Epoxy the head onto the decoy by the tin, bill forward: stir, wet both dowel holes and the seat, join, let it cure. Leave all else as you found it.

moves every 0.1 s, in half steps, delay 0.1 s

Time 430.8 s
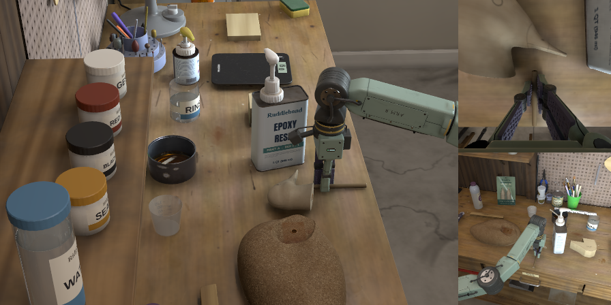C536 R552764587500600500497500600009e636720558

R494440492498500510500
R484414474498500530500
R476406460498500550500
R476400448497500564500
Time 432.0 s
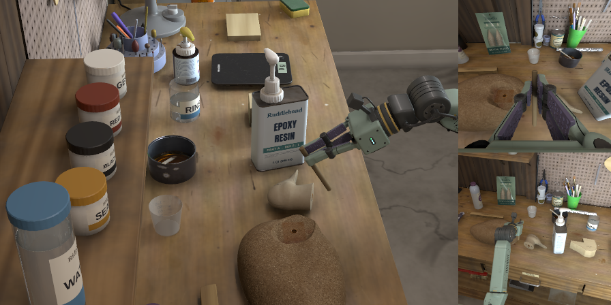C536 R540723556412547498497499600009e673735567

R473498418496498554500
R473502420498498554500
R475506422498500552500
R484506448498500534500
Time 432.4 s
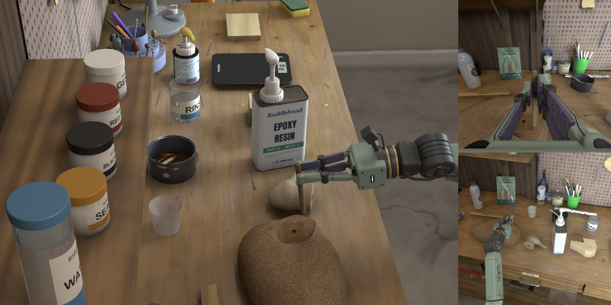C536 R535722539401510496496500600009e672757564

hold
R500500500
hold
hold
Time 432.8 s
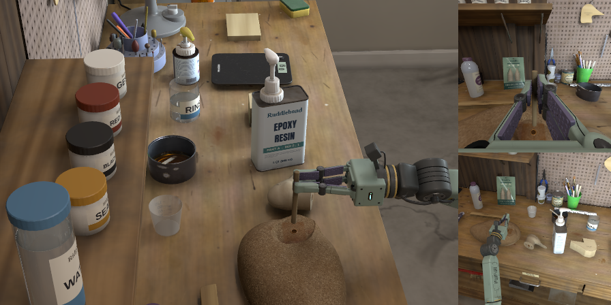C536 R534723535400500496496500600009e668771560

hold
hold
hold
hold
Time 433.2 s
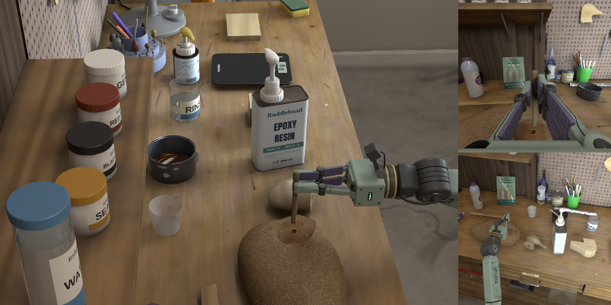C536 R533723535400500496496500600009e668771560

R494510498500500488500
R486518496502500478500
R484522496502500472500
R484520496502500472500
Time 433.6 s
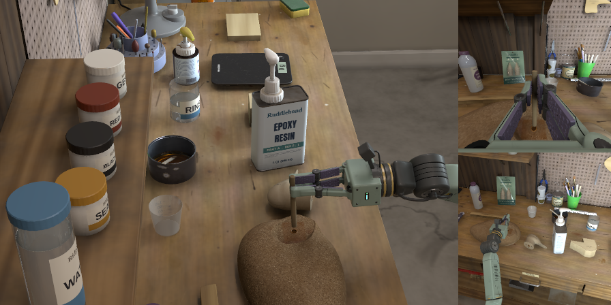C536 R531726534401510496496500600009e667766562

R490512498
R498504498500498494500
hold
R500500502500500500500
